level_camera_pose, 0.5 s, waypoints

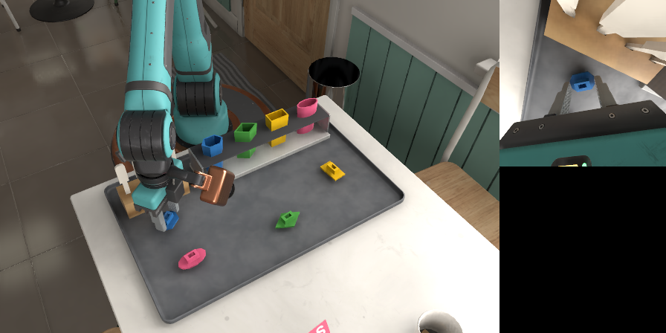R -183 740 551, 0 100 0, 38 0 92, 42. Camera 770, -1 73 68, 100 2 0
R454685388500600500538500592042

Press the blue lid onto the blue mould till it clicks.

R454685388500600500538500592017
